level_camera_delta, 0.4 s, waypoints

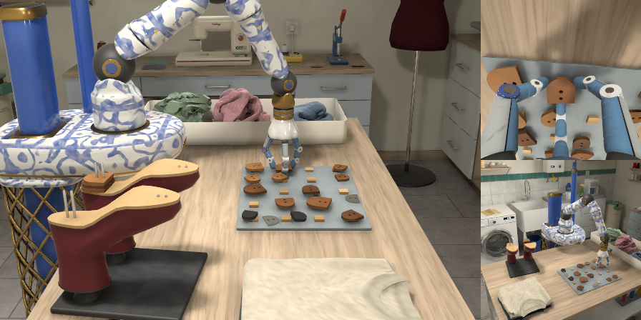R 114 612 1544, 0 100 0, 89 0 -46, 46, tips 0 -31 147, 27 16 147, -26 16 147. Base. Camera 637, -1 36 93, 100 2 0

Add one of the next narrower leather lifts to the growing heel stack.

R500493500500500500483t500513495i484491493m518489493 B500500500
